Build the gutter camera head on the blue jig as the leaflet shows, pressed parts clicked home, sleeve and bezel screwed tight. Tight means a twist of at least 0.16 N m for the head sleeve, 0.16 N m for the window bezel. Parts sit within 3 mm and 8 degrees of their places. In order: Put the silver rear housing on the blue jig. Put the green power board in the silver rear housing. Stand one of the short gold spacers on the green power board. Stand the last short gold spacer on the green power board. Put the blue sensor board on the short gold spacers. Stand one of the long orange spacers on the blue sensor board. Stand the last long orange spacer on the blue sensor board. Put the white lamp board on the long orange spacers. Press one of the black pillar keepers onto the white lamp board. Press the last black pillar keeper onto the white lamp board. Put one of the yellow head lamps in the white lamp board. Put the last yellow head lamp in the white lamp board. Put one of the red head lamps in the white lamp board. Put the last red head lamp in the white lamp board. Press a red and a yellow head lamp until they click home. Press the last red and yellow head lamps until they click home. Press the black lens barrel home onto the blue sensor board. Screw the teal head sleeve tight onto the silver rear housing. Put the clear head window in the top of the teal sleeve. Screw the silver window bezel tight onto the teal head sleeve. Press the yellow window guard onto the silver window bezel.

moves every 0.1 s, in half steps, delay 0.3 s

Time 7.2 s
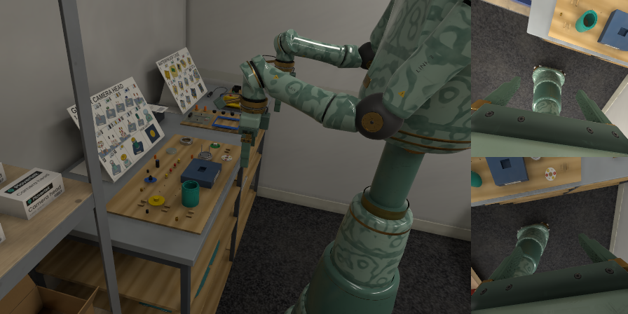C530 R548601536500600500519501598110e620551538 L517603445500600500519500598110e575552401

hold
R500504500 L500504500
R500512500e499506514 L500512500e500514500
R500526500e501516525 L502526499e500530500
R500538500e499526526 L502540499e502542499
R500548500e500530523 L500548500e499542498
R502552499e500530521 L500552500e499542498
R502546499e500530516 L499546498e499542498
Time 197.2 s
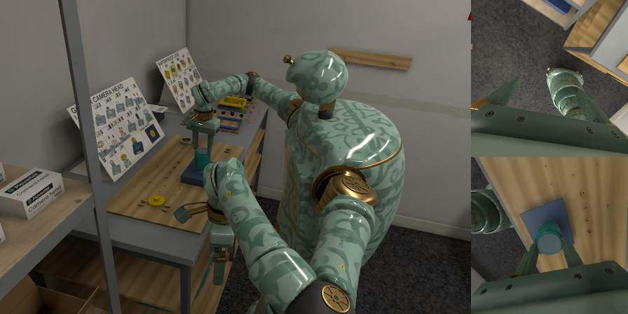C530 R482644519501600501407500536055e524596577 L503638382500600500499500600110e536593319

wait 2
R500486500
R498472504500496500500
R491464524500482500500
R484468548499468498504
R476494574499452498500
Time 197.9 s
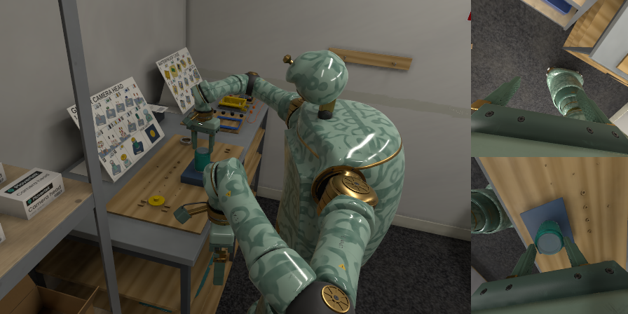C530 R482643520501600501407500536055e524595577 L503638382500600500499500600110e536593319

R470522589500440500503
R469538594500436500500
R467540595500436500500
R467540595500436500503
R467540595500438500505
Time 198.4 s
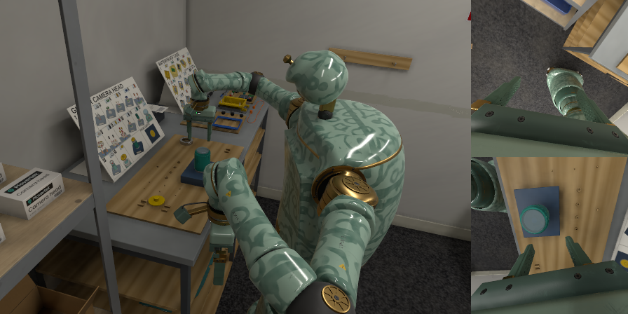C530 R477640534501600501400501503062e530597581 L503638382500600500499500600110e536593319

R467540595499438503500
R467538595499436503503
R467538595501436502500
R466540593501436502503
R468540588501438502500
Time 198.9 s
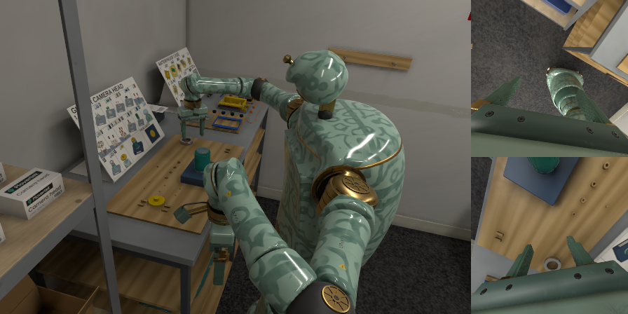C530 R468651559501600500415501447067e535603583 L503638382500600500499500600110e536593319

R471538582501444502500
R480536553501464502500
R490532527501482502500e490506494
R498520508
hold
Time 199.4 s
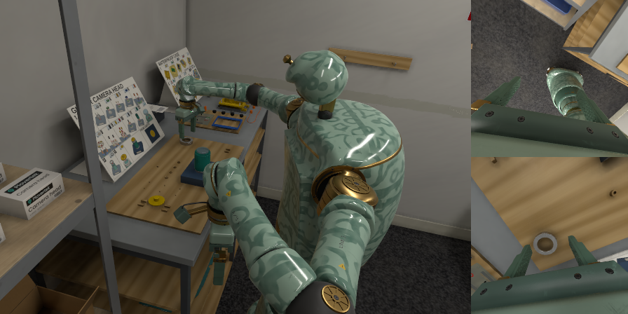C530 R459661583501600500457500410073e532608581 L503638382500600500499500600110e536593319

hold
hold
hold
R500500500
hold
